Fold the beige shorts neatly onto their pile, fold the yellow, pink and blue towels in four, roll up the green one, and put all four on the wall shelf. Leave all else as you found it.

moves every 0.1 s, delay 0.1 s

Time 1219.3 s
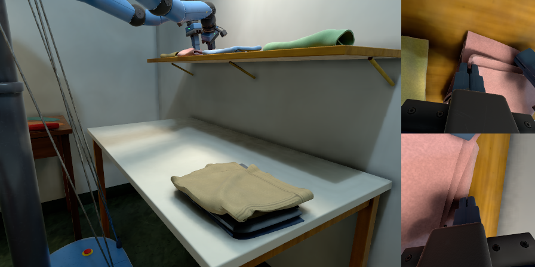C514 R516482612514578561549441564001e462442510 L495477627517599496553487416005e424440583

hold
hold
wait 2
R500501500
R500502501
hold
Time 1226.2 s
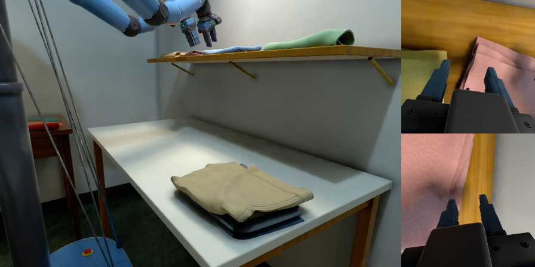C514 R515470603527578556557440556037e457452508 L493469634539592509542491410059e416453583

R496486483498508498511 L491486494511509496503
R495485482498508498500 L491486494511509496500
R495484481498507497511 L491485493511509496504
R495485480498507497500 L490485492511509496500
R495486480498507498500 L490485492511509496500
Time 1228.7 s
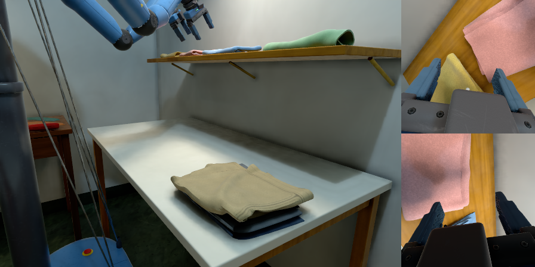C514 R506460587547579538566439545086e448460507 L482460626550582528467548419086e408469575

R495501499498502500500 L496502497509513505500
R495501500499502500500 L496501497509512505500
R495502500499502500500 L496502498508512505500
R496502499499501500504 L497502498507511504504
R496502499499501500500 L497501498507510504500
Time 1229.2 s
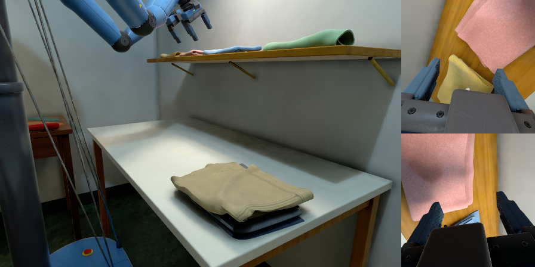C514 R503461587549580534567440544089e446460508 L480461625550581530444556439089e407471573

R496501500499502500500 L497501498507509504500
R496501500 L498501498506508503500
R497501499499501499500 L498501498505507502500
L499500499503504502500
R499500500500500500500
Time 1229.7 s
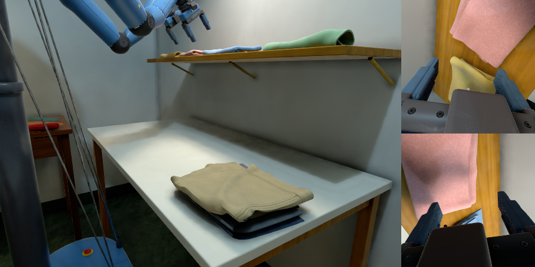C514 R502462587550581532568441543093e444460509 L478462624550581531433559455093e406473572

R500500500
hold
hold
hold
L504500504500504498500
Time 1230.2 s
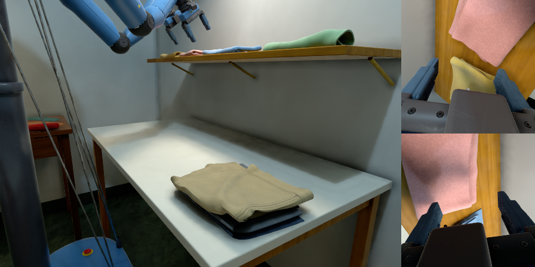C514 R502462587550581531568441543093e444460509 L478462624549581531431558457093e406472572

L509500509500508497495
L512500511501511497500
L513500512501512497500
L514502512501514496500
L515502512501515496495
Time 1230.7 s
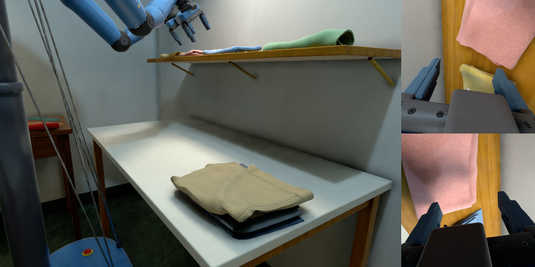C514 R502462587550581531568441543093e444460509 L484462629558578522428562470088e405470576

L515503511501516496500
L515504510501517495495
L515505508501517495500
L514505508501517495495
L513506506501518495500
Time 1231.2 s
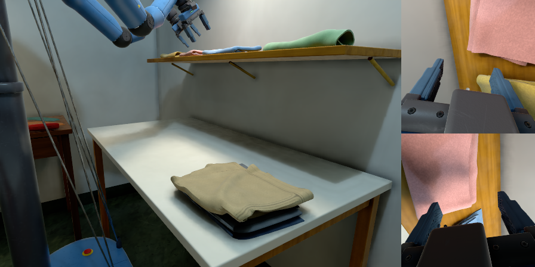C514 R502462587550581531568441543093e444460509 L492465634568574505427568492078e405465583

L511506504501518495495
L510507502500516495500
L509508501499514495495
L508509500499512496500
L507511498499512496495
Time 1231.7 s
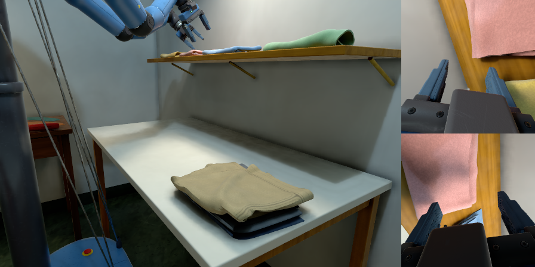C514 R502462587550581531568441543093e444460509 L499469636572566481435575516063e406457590

L507511497499511496500
L506510497499510497495
L505510496500509498500
L504508496500507498495
L502504497
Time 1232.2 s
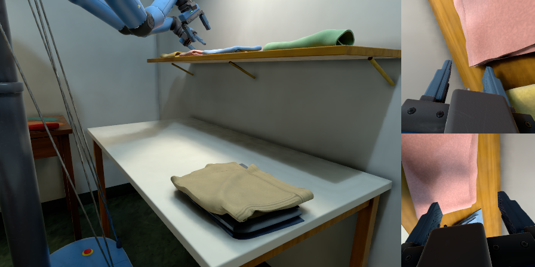C514 R502462587550581531568441543093e444460509 L502475635571562466444579526048e409449594

L500501499500501500497
hold
hold
hold
hold
L503501499
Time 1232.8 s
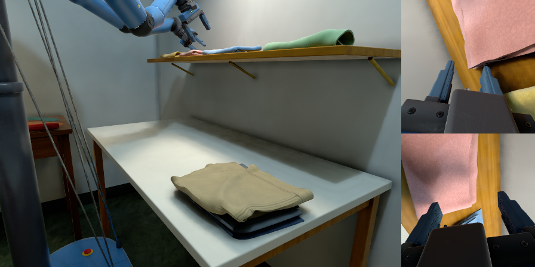C514 R502462587550581531568441543093e444460509 L503476634570561465445579528045e409447595

L506502498500500500497
L507501497
L506501496
L505502496
L505501497500500500497
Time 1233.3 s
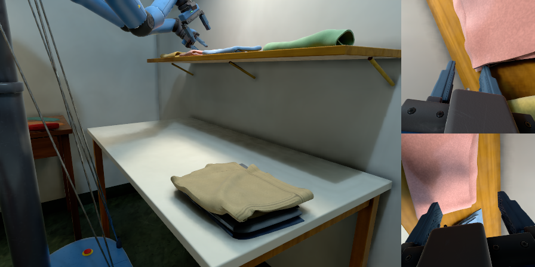C514 R502462587550581531568441543093e444460509 L506477633570562464445579527042e411445594

L504501498
L504501497500500500497
L504500497
L504500497500500500497
hold
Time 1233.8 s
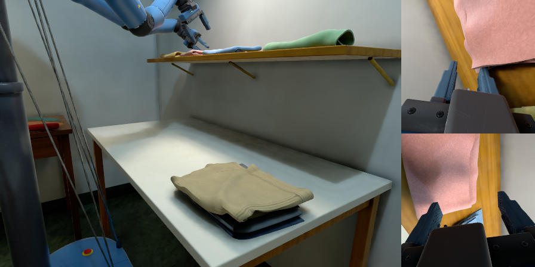C514 R502462587550581531568441543093e444460509 L508478632570562464445579527033e412444594

L501501499500500500497
hold
L499500499500500500497
L499500499
L500500500500500500497
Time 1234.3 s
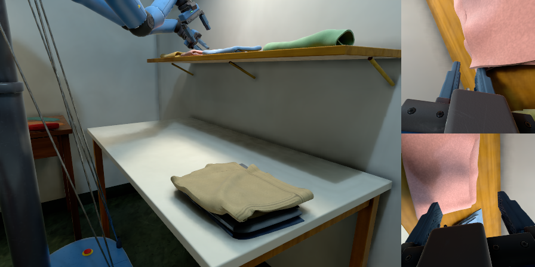C514 R502462587550581531568441543093e444460509 L508478631570562464445579527027e413443594

L500500500
L499500500500500499497
hold
L498500500500500500497
L498500499
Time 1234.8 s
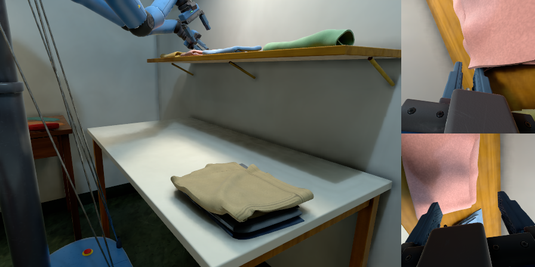C514 R502462587550581531568441543093e444460509 L508478631571561464446579527018e412444594

L497501500500500500497
L497500500
L498500500500500500497
hold
L499500500500500500497
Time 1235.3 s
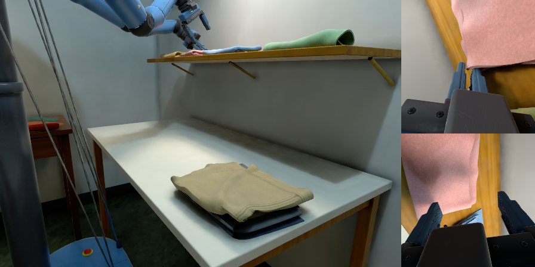C514 R502462587550581531568441543093e444460509 L507479631571561464445579527012e412445594

hold
L500499499500500500497
L500499499
hold
hold
hold
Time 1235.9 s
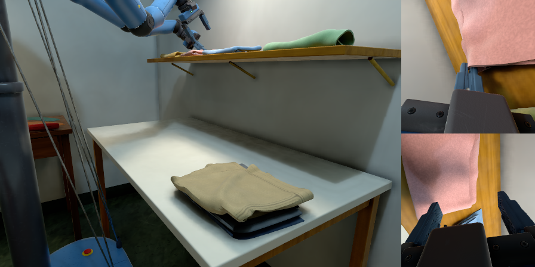C514 R502462587550581531568441543093e444460509 L507479631571561464445579527002e411446593

hold
L499497499
L499494499
L498492498
L498490497
L498489498
L498489498
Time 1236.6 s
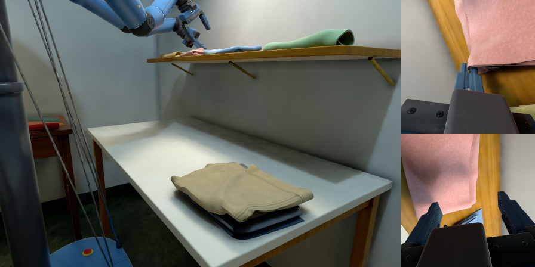C514 R502462587550581531568441543093e444460509 L506476631571561464445579527002e411447593

L497490498
L498490497
L498491498
L498493498
L499496499
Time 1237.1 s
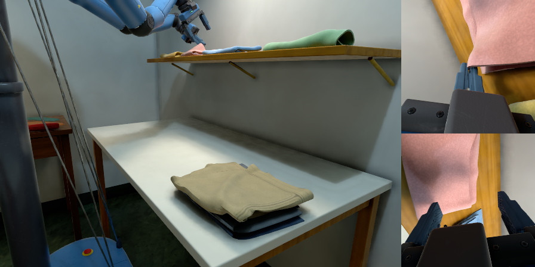C514 R502462587550581531568441543093e444460509 L505470630571561464445579527002e411448593

hold
hold
hold
L501500501501500501500
L503500502
L504500502
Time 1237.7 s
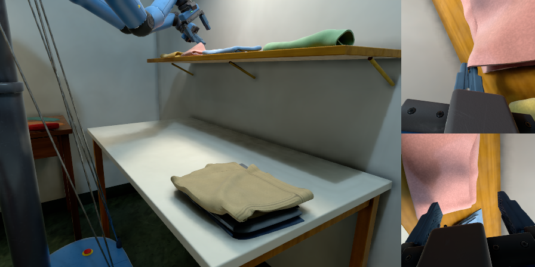C514 R502462587550581531568441543093e444460509 L505469630570562465445578528002e411448593

L504501502
L503502502
L503503501
L503503502
L504504502
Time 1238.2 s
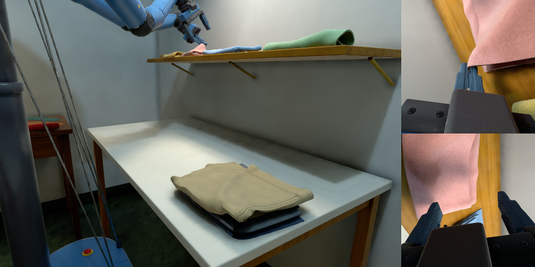C514 R502462587550581531568441543093e444460509 L507471631570562465445578528002e412444594

L504506503
L503508503
L503508504
L503508503
L502507502
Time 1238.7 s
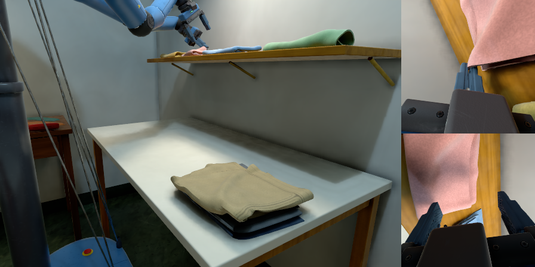C514 R502462587550581531568441543093e444460509 L510475633570562465445578528002e414440595

L502505502
L501503501
L500500500500499500511
L501498500
L502498499500500500519
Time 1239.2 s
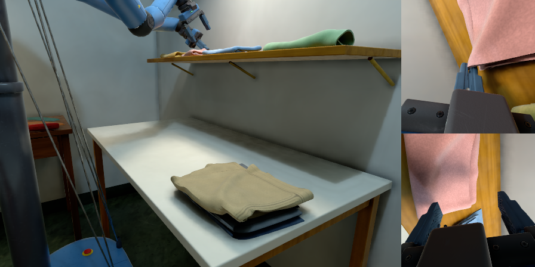C514 R502462587550581531568441543093e444460509 L510477634570562465444578528002e414437596

L502497499
L502496499500500500509
L502495499
L502495498500500500505
L501495499
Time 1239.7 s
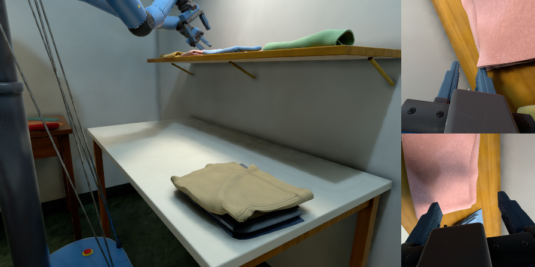C514 R502462587550581531568441543093e444460509 L512475633570562465444578528035e415435596

L500496500
L499496501501499501500
L498496502501498501504
L497497502
L496496503500499500503
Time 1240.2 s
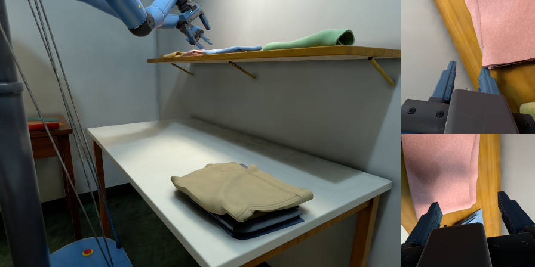C514 R502462587550581531568441543093e444460509 L512473633570563467443578527039e415436595

L495496504500499501500
L494496504500499501500
L493496505501499501500
L492497505501499501504
L492496506
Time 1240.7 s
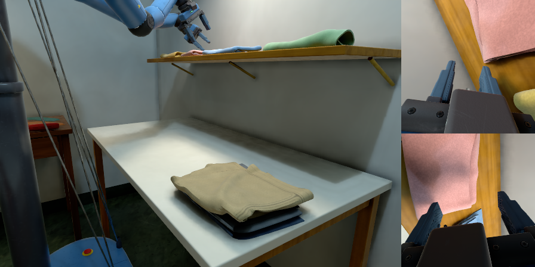C514 R502462587550581531568441543093e444460509 L508471636570564469441577527046e414438596

L492496506500499500500
L494497504
hold
hold
hold
L497498498500497501503
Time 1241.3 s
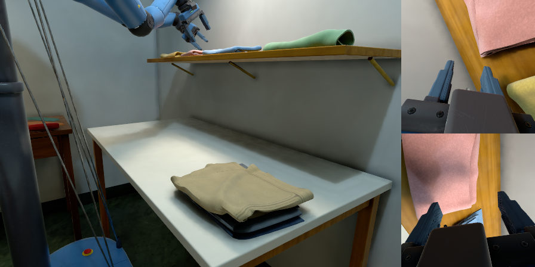C514 R502462587550581531568441543093e444460509 L505470638570564470441576526046e412440596

L494495498500494502507
L491494497500493502500
L490493496501493502512
L489493495501492503500
L489492494500491502506
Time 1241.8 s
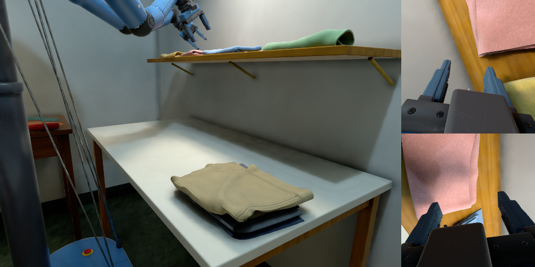C514 R502462587550581531568441543093e444460509 L503468638571566476437575521055e409449593

L488493494500490502500
L487494494500490503506
L486495493500490504500
L486496493501489504505
L486496493500487503500
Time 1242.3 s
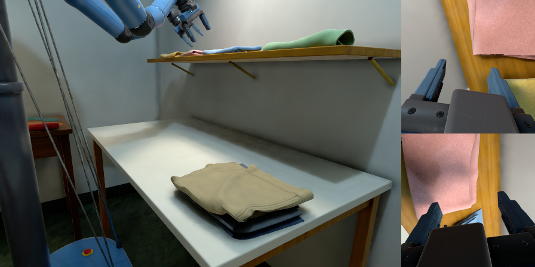C514 R502462587550581531568441543093e444460509 L495464634570571491430571508070e406460587

L487497493499485503505
L487498492499484504500
L487498491499484504504
L488498491499484504500
L488499491499484504504
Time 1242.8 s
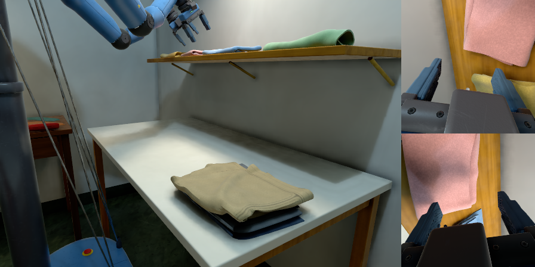C514 R502462587550581531568441543093e444460509 L488463630565575510426566487084e404468580

L489499490499485504500
L489499491499486503504
L491499491500488503500
L491500492500489503500
L493500492499490502500
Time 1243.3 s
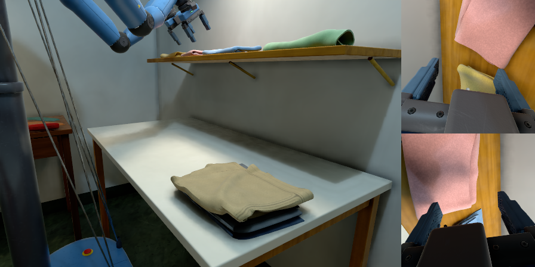C514 R502462587550581531568441543093e444460509 L482462625555579526429561466092e405472574

L494499493499491502500
L496499496
hold
hold
hold
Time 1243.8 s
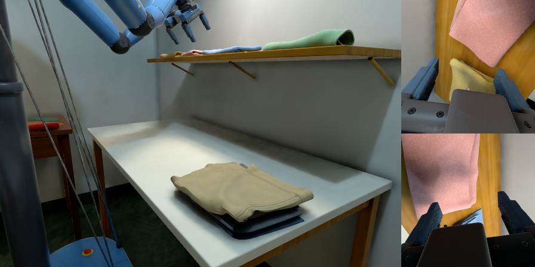C514 R502462587550581531568441543093e444460509 L479462623550581531432559457092e406473571

B498497500
B494490500
B488481500
B482472500
B477465500
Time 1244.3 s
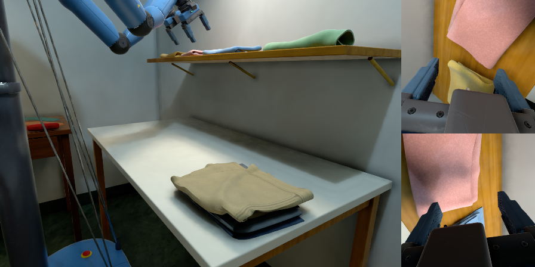C514 R502463584550581531568441543093e444460504 L479463620550581531432558456092e406473566

B474460500
B473459500
B474460500
B478465500
B482471501
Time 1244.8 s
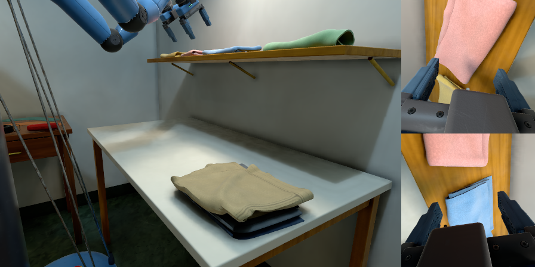C514 R501462556550581532568441543093e444460479 L479461591550581532432559457092e406473541

B487480501
B493490500
hold
hold
hold
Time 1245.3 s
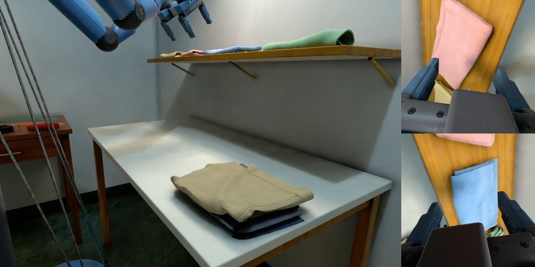C514 R501462545550581532568441543093e444460468 L478462581550581532432559457092e406473530

hold
hold
L500498496
hold
hold
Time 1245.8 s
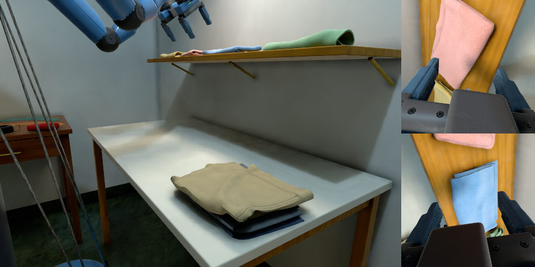C514 R501462546550581531568441543093e444460468 L478462582550581531432559457092e406473530

hold
R501501500 L501501500
R507503490499500501500 L507503490499500501500
R513505479498500503500 L514505477498500503500
R519506470498500504500 L521506467498500504500
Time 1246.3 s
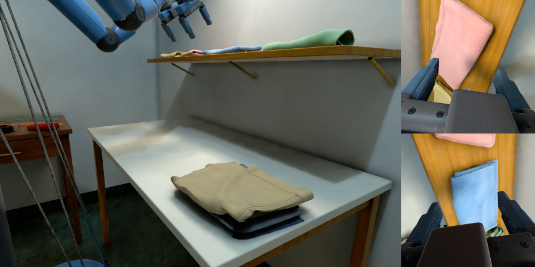C514 R502463545550581531569442544093e445461467 L479463581549581531431558456092e406473529

R523508465498500504500 L525507462498500504500
R525509463497500505500 L527509460497500504500
R525510463497500505500 L527510459497500505500
R524509464497500505500 L526510461497500505500
R522509466497500504500 L524509464497500504500
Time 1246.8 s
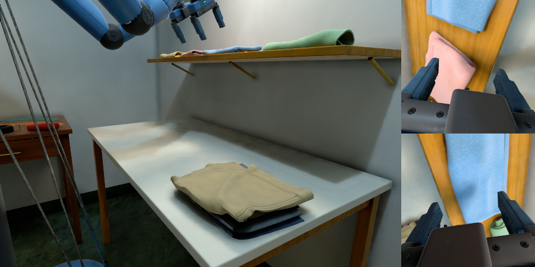C514 R513467528543586527573449546093e453465458 L491467562543586527428551454092e414471519

R519507471497500503500 L521507468498500503500
R515506476498500503500 L517505473498500502500
R508503486499500502500 L509502485
R502501495 L502500495
hold
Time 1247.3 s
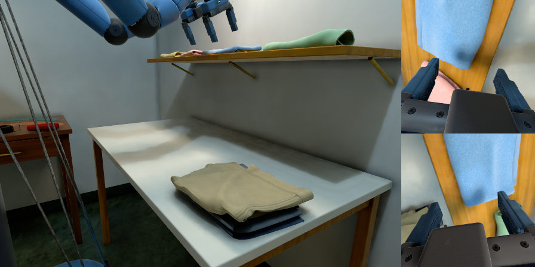C514 R524471512537590524576456548093e459467451 L503471545537590524425544452092e420467512

hold
L499500501
L500500500500500501500
R501503500 L501503499
R502508500499500501500 L502509499
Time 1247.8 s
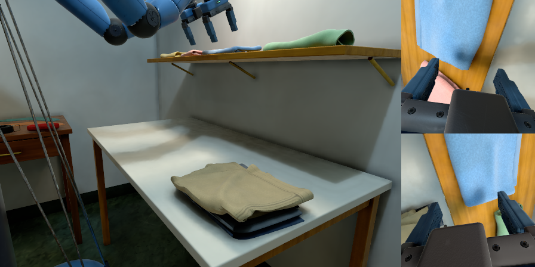C514 R523471512537590524576456548093e459467451 L502471545537590524424544451092e421467512

R502514501 L502516500499501501500
R502517502 L502519501
R501520501 L502520502500500501500
R501520501500500501500 L501521501500500501500
R501520500 L500519500
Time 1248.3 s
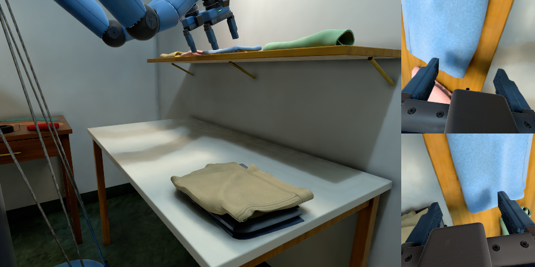C514 R524479513536590523576457549093e458469450 L504480545536591523423542452092e419469512

R500517499 L500516500
R500511499 L500511500
hold
R499501500
hold
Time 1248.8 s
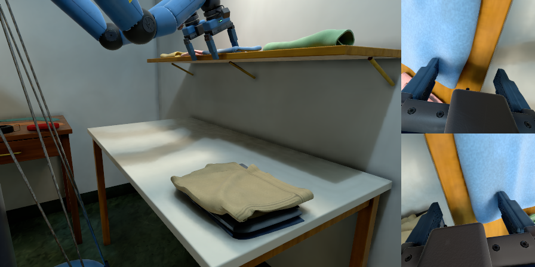C514 R525487513535591523577458549093e456472448 L504487545535591522423542452092e416472511

R500500500 L500500499
hold
hold
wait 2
R501500500
L500501500
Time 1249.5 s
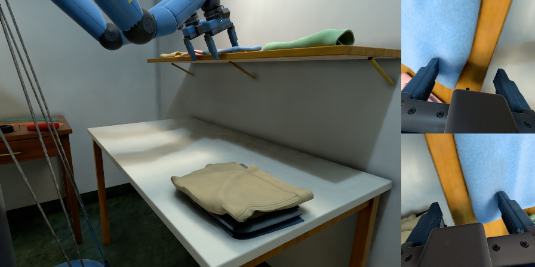C514 R525487513535591523577458549093e456472448 L504487545535591522423542452092e416472511

R500501500
R500501500 L500502500
R500502500
R501502500 L500502500
R501502500
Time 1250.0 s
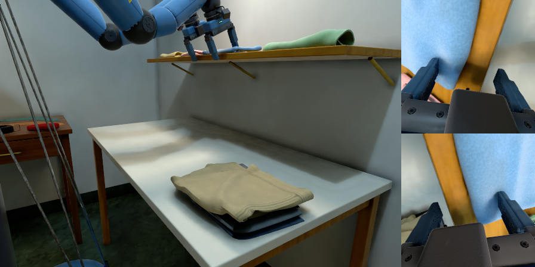C514 R525487513535591523577458549093e456472448 L504488545535591522423542452092e416472511

L501502500
R498502499 L499502499
R494502496 L494501496
R491502494 L491502494
R489502493 L490504493
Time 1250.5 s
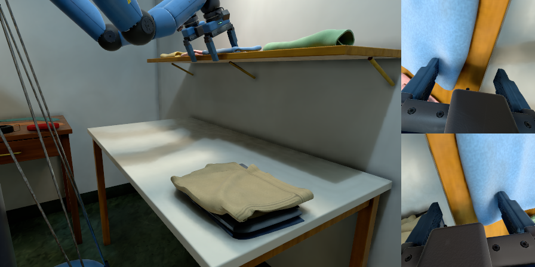C514 R524488512535591523577458549093e456473447 L503489545535591523423542452092e415473510

R489503493499500500500 L489504493
R489503493 L489504493
R489503494 L489505493
R490504494 L489505493
R490505494 L489505493
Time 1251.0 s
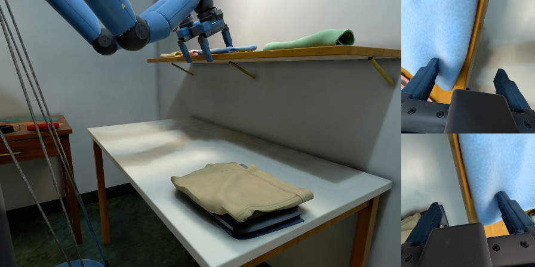C514 R519489509536590523576457549093e452477444 L498489541536590523424543452092e411477508

R489506494 L490506493
R489506493 L489508493
R489506493 L489508493
R491506495 L491507494
L495507497
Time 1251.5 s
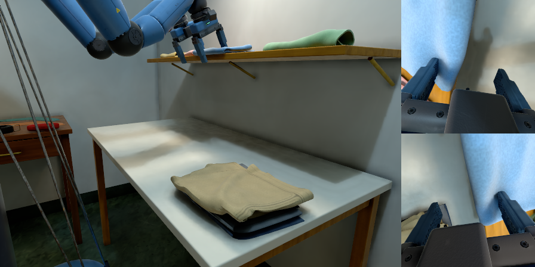C514 R513490505537590523576456548094e448481441 L493490538537590524424544452093e407481506

R499506499
hold
hold
R498506498499500501500 L497507499499500502500
R497506498500500500500 L495507498499500501500
